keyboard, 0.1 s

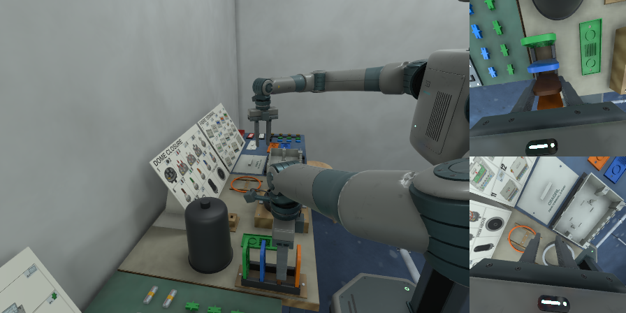R 113 433 1087, 0 100 0, 98 0 19, 39. L 102 531 476, 0 100 0, 22 0 98, 57. Base. Camera 601, -2 41 91, 100 4 0

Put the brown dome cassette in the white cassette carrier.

L> r12 x12
